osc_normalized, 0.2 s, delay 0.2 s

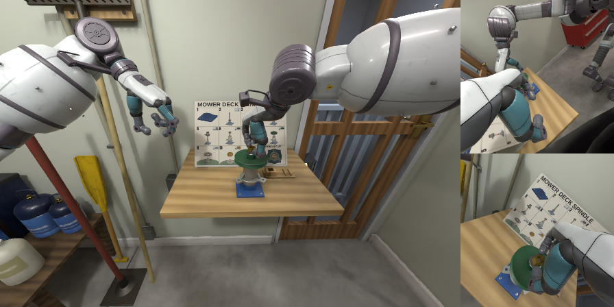R 710 -99 155, 2 -2 -100, 98 22 2, 19, tips 24 30 133, 25 86 135, 9 55 92. L 696 186 219, 1 0 -100, 28 96 0, 24, tips 24 -28 133, 25 -89 135, 9 -54 93. Camera 268 -5 381, 88 -4 -47, -5 -100 0

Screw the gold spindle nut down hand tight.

[-0.002, -0.002, 0.000, 0.000, 0.000, 0.000, 0.79, 0.000, 0.020, -0.003, 0.002, -0.022, 0.002, 0.000, 0.000, 0.000, 0.000, -0.001, 0.000, 0.000, 0.000, 0.000, 0.60, 0.000, 0.000, 0.000, 0.000, 0.000, 0.000, 0.000, 0.000, 0.000]
